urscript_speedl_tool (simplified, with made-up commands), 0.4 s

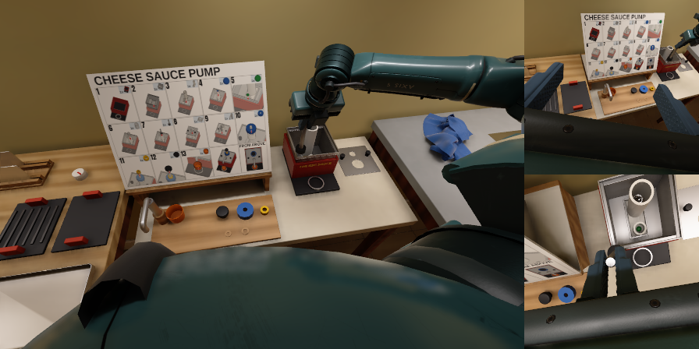R 115 398 479, -6 92 38, 99 0 16, 11. L -378 110 37, 20 40 89, 97 6 -24, 110. Base. Head -25 52. Camera 642, 0 79 62, 100 0 0

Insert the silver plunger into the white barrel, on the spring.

right: speedl(in_tool([0.173, 0.115, 0.012, 0.00, 0.00, 0.00]), a=5)
right: rq_move(254)
left: speedl(in_tool([0.000, 0.000, 0.000, 0.00, 0.00, 0.00]), a=5)
left: rq_move(0)
set_base([0.000, 0.000, 0.000])
set_head([0.00, 0.00])
